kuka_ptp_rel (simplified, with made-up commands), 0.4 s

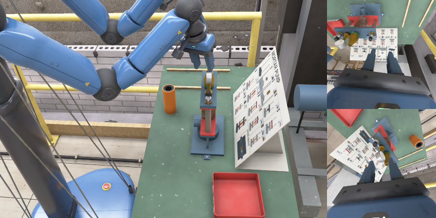R joints -21 34 95 4 -114 -35, 597 -3 395, 21 15 -97, -84 53 -9, 40. L joints 0 26 111 7 -114 -15, 602 189 416, 38 -11 -92, 32 95 2, 34. Torso joints 818. Base. Camera 521 -893 1048, -6 73 -68, 100 1 -8

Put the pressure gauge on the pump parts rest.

R: PTP_REL {A1 -1.57, A2 6.20, A3 -14.02, A4 -3.52, A5 -0.06, A6 -21.37}
L: PTP_REL {A1 0.06, A2 -0.02, A3 0.05, A4 0.04, A5 -0.02, A6 -0.02}
